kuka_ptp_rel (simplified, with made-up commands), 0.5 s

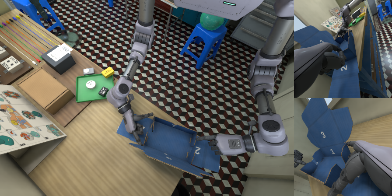R joints -4 1 96 63 -60 4, 443 -69 843, -11 89 -44, 99 8 -7, 96, tips 18 -29 116, 29 137 104, 5 40 64, -11 38 58, -27 36 55. L joints 0 19 105 67 -84 -66, 415 214 856, 6 -23 -97, -26 94 -24, 0, tips 33 -78 94, 26 -110 122, 5 -40 64, -11 -37 59, -27 -36 55. Torso joints 520. Base. Camera 613 -64 1506, -44 -8 -89, -30 95 6

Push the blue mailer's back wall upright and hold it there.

R: PTP_REL {A1 -3.94, A2 -2.77, A3 -0.02, A4 2.04, A5 9.53, A6 -5.32}
R: SET_index({index_x 0.3, index_y 2.1, index_z -2.6})
